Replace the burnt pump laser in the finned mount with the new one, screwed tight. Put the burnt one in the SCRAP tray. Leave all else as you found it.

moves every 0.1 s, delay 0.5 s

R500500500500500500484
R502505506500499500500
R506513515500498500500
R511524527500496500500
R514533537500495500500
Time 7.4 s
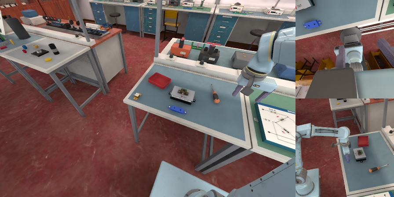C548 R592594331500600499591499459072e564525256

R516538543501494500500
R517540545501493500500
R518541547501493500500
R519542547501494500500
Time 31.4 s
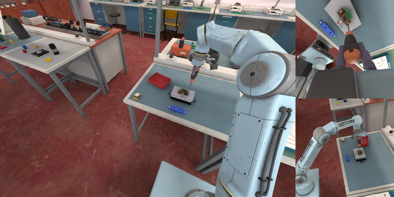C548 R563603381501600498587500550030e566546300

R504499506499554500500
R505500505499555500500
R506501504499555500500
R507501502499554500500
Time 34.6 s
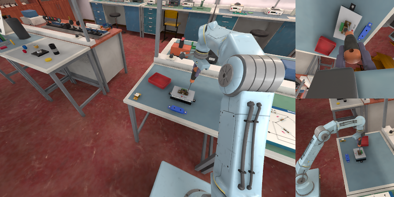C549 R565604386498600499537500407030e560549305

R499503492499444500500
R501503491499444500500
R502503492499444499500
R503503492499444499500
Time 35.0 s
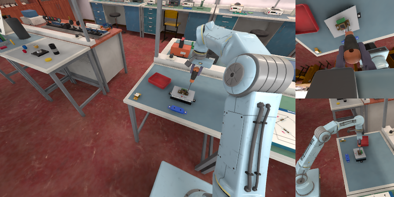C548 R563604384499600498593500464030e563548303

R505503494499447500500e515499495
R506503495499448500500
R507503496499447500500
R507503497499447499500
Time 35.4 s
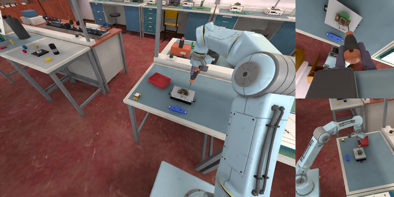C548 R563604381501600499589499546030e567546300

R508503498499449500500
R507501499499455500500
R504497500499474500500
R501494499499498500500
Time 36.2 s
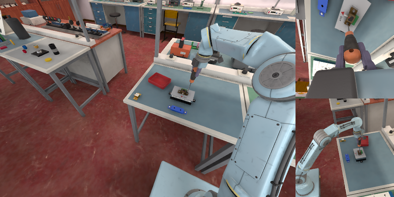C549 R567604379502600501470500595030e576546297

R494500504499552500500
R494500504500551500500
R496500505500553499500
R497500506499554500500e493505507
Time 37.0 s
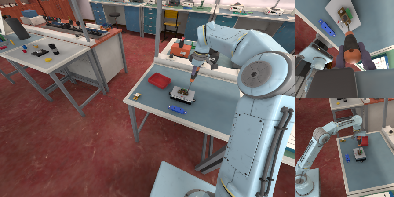C548 R563603380502600498585500552030e567546300

R504501506500554500500
R505500505500554500500
R506500504499555500500
R507500503499555500500
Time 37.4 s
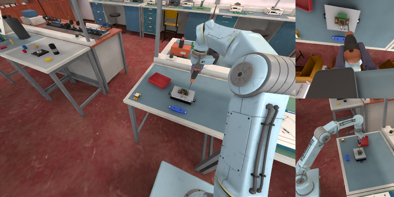C548 R563603383500600497596499472030e563548303

R507500501500555500500
R507500500500554500500
R507500498499552501500
R506501497499552501500
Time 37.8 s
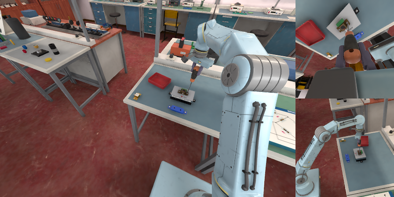C549 R565603386498600498544499410030e560549305

R506500496499553500500
R504500495500551500500
R503500494500552500500
R502499495500543500500
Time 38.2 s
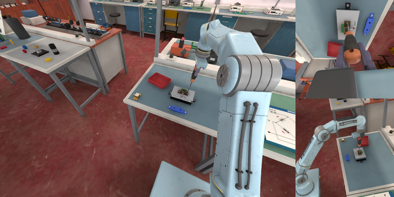C549 R568603386497600500465499406030e557549305

R501500497500521500500
hold
hold
hold
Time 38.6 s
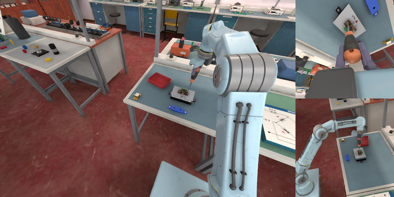C548 R570603384498600502408499461030e552547303

R500504501499500500500e504501501
R500507501499497500500
R499506503500478500500
R497504504500458500500
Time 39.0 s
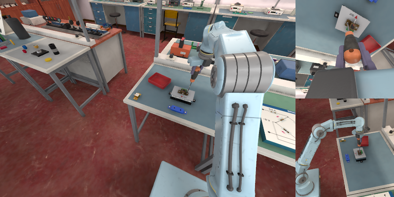C548 R570603383499600502402499478030e551547302

R496503506500449500500
R495503505500447500500
R494503504500446500500
R493504503500445500500
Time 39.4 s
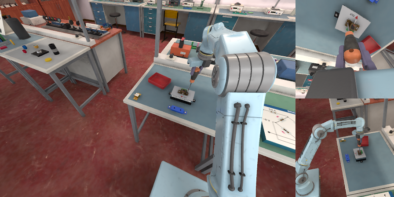C548 R570604384499600502406500465030e553547303

R493504501499445500500
R493504500499444500500
R493504498499445500500
R493503496499444500500
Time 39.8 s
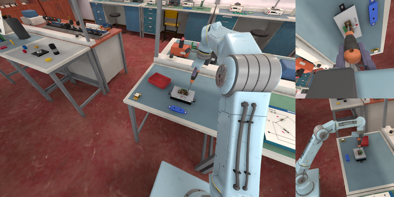C548 R568604386498600501458500409030e557548304

R494503495499445500500
R495503494499444500500
R496503493499444500500
R498503492499444500500
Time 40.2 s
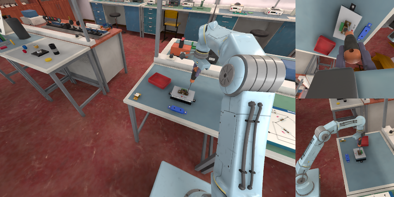C548 R565604386498600499548500412030e560549305

R499503492499445500500
R501503491499444499500
R502503492499445499500
R504503493499446500500
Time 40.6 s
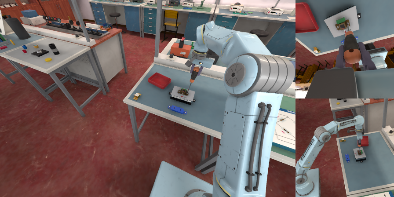C548 R563604384500600498597500477030e563548303

R505503493499446500500
R506503494500446499500e515500495
R507503496499447499500e516502497
R508503498499448500500
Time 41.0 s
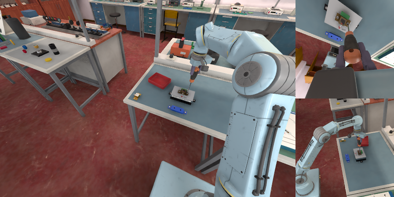C548 R563604381501600499588499547030e567546300

R508503499499449500500
R506501499499457499500
R503497499499476499500
R501494499499501500500
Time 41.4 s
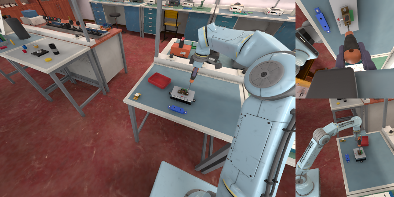C548 R565604379502600500527499596030e573545298

R497495499499527500500
R494499500499543500500
R493500501500550500500
R494500502500552500500
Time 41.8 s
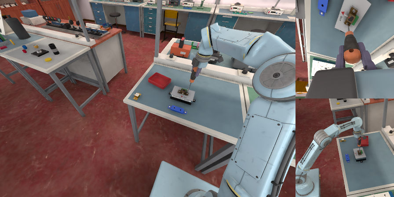C549 R567604379502600501469499595030e577546297

R494500503499552500500
R494500505499552500500
R495500506499552500500
R497500506499553500500
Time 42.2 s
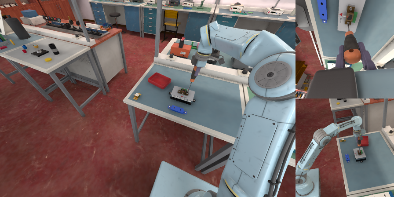C549 R565603379502600499524500597030e573545298

R499500507500554500500
R500501507500555500500
R501500507499555500500
R502500507499554500500
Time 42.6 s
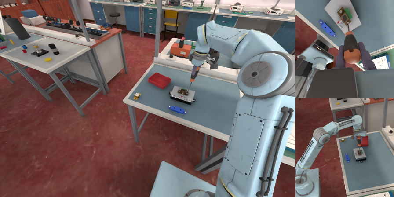C548 R563603380501600497586500550030e567546300

R504500506499554500500e497505506
R505500505499555500500
R507501504499554500500
R506500503499555500500
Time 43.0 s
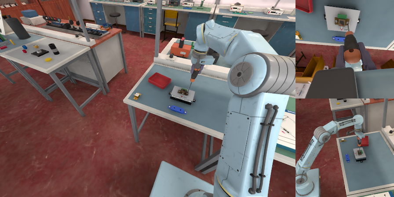C549 R563603384499600497592500460030e563548303

R507500501500554500500
R507500499500553500500
R507500498500552500500
R506500497499552500500
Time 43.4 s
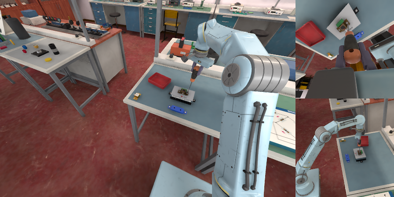C549 R565603386498600498542499409030e561549305

R505500496499552500500
R505500495500553500500
R504500494500553500500
R502500495500540500500
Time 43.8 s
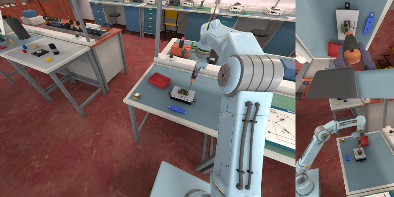C548 R568603386498600500462499407030e558549305

R501500497500519500500
hold
R500500500
hold
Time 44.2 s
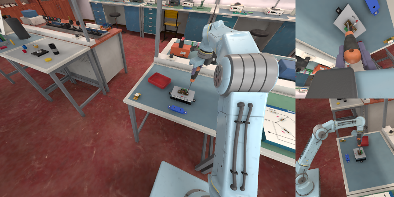C548 R570603384499600502407499462030e553547303

hold
R500504500
R500507501500497500500
R499506503500478500500
R498504505500458500500
R496503506500449500500
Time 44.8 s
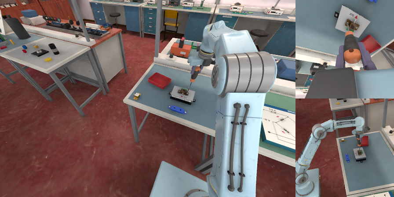C548 R570603383499600502402500478030e552547302

R495503505500447500500
R494503504500447500500
R493503503500447500500
R493503501499447500500
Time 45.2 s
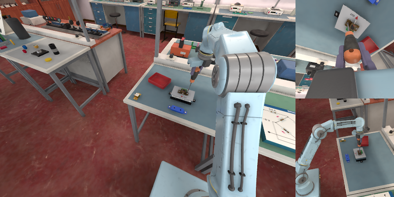C548 R570604384499600502410500457030e554547303

R493503500499446500500
R493503498499446500500
R493503496499445500500
R494503495499444500500
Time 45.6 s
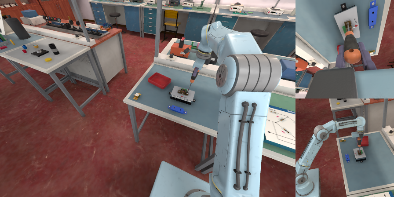C548 R567604386498600501477500403030e558549305

R495503494499445500500
R496503493499444500500e511498496
R498503492499445500500e512497495
R499503492499445500500e511497495
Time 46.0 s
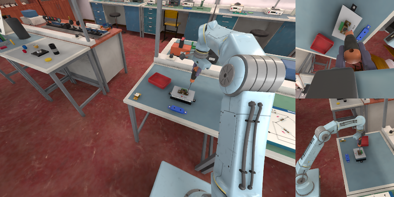C548 R565604386498600499546500411030e561549305

R501503491499445499500
R502503492499444499500
R504503493499445500500
R505503493499446500500
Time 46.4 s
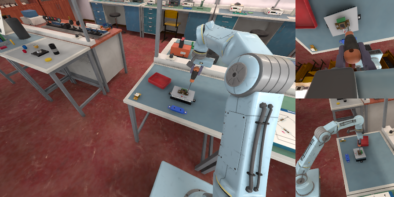C548 R563604384500600498597500475030e565548303

R506503494499448499500
R507503496499446499500
R508503497499447499500
R508503498499449500500
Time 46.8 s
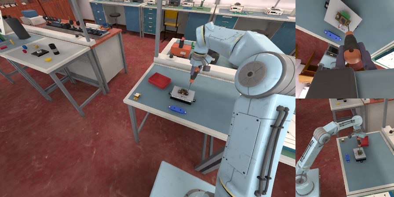C548 R563604381501600499584499555030e569546300

R506503499499456499500
R504503500499474499500
hold
hold
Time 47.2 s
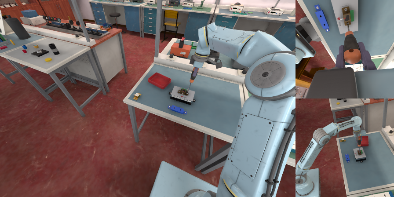C548 R565604379502600500519499598030e574545297

R501503499499500500500
hold
hold
R500498500
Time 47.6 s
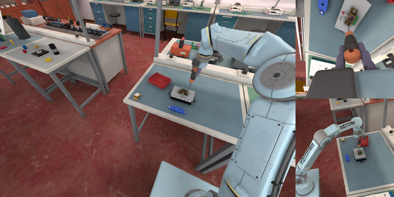C548 R567604379502600502468499595030e577546297

R500495500499503500500
R498495499499521500500
R495498500499540500500
R493499501499549500500
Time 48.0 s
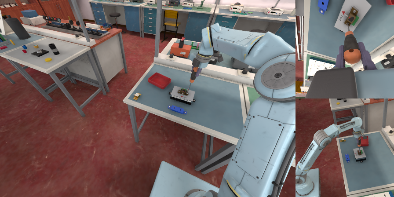C548 R567604379502600502468499595030e577546297

R493499502499552500500
R494500503499552500500e491502504
R494500504500551499500e492503505
R495500505500552500500e490503506
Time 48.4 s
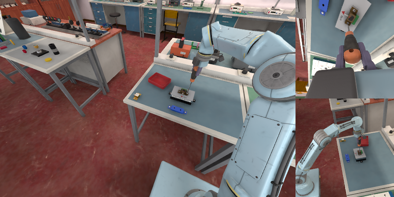C548 R566603379502600500499500600030e574545297

R496500506499553500500e490503507
R498501507499554500500e490504508
R500501507499555500500
R501500507499555500500
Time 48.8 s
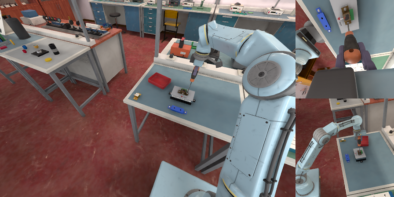C549 R564603380502600498570500571030e570546299

R503500507499555500500
R503500506499554500500
R504500505500555500500
R506500505500555500500
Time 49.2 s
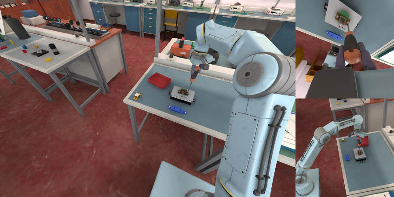C548 R562603382500600497600500508030e565548302

R507500503499554500500
R507501501499554500500
R507500500500554500500
R507499499500553500500
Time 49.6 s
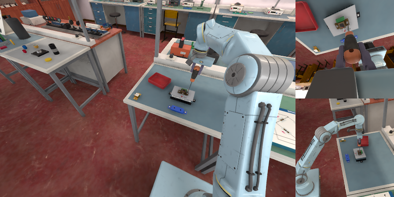C549 R564603385498600497572499431030e562549305

R506500497499553501500
R505501496499553501500
R505500495500552500500
R504500494500552499500e492494494
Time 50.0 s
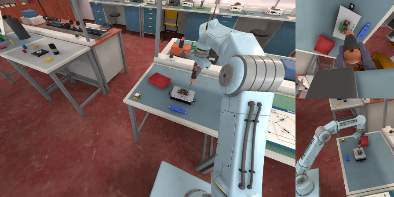C549 R567603386498600499498499400030e559549305

R502499494499545500500
R501500497499526501500
R500501499500508500500
R501500500
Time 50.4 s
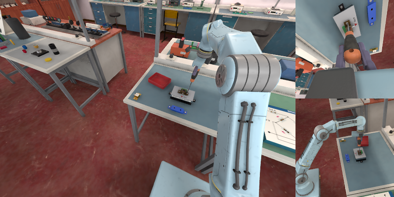C548 R569603385497600501427499432030e555548303

R500499500500500500500
R500500500
R500502500
R500505500
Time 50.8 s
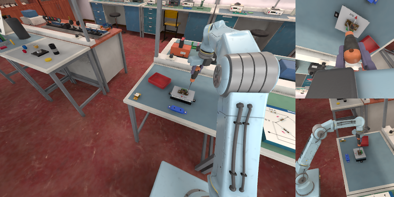C549 R570603383499600502402499478030e553547302

R500507501500494500500
R498505503500474500500
R497504505500455500500
R496504506500448500500
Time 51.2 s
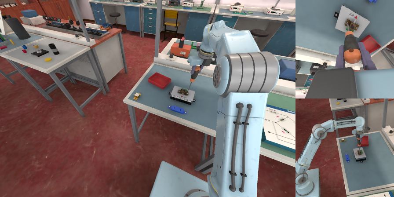C548 R570603383499600502402499478030e553547302

R495504505500447500500
R494504504499447500500
R493504502499447500500
R493504501500446500500
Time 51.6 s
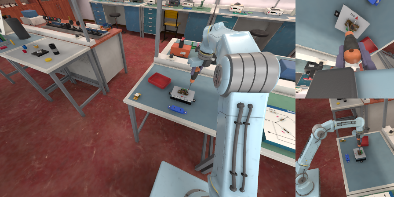C548 R570604384499600502411500454030e555547303

R493504499500446500500
R493504498499444500500
R493504497499445500500
R494504495499444500500
